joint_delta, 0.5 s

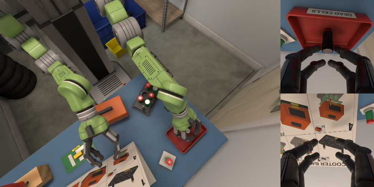R joints -12 -9 63 67 -4 -77 -43, 696 -170 184, 84 -22 -50, 26 97 1, 39, tips 18 -28 147, 18 28 147, -18 28 147, -18 -27 147. L joints -8 49 16 34 149 77 84, 822 134 77, 57 7 -82, -12 99 0, 28, tips 19 22 145, 18 -22 146, -18 -11 143, -18 9 142. Torso joints 657. Base. Camera 754 -31 675, -32 17 -93, 61 79 -7

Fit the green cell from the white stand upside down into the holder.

R476512488487483507516501t500500500i500501500m500500500r500500500 L500480532520488540479507t500503501i500497500m500485504r500515505 B500500500
